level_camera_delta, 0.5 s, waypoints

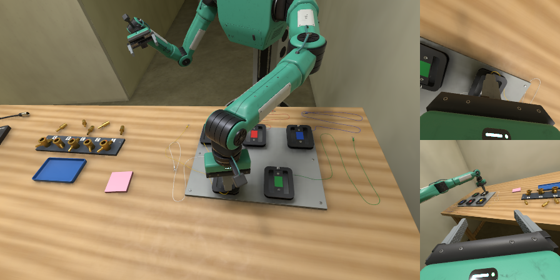R -363 400 980, 36 16 -92, -93 14 -34, 110. L -20 533 305, -5 99 -9, -100 -6 -7, 0. Camera 586, -10 74 67, 99 13 0

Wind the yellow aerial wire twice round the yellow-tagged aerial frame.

R500500499 L530500510510491494501
